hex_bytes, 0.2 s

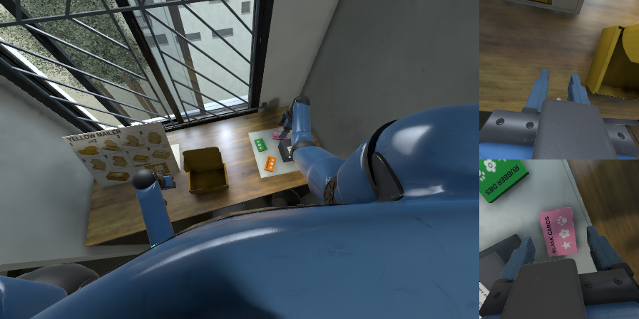R 249 800 594, -21 98 2, 7 0 100, 82. L -335 758 237, -4 98 20, 98 0 19, 32. Base. Camera 864, 0 89 45, 100 0 0

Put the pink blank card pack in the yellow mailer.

7D2805895800800800213800800800800800800A7E800800800
